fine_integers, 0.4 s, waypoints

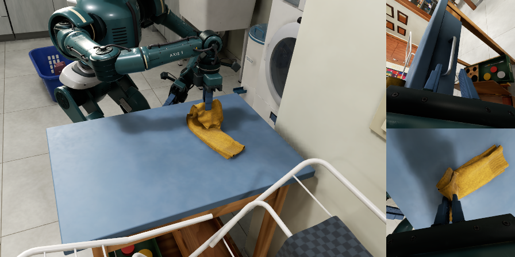R 567 -170 909, 7 -6 -100, 74 -66 9, 7. L 346 -85 764, 4 -96 -28, -33 26 -91, 36. Base. Camera 945 -1002 1494, -36 71 -60, 87 49 5
56706,-16969,90913,27884,12525,591,677,34631,-8470,76361,4288,-23490,17661,3586,0,0,0

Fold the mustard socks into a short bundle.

63483,-21588,89688,25182,15833,1425,500,34637,-8456,76324,4319,-23462,17671,3586,6,-4,2
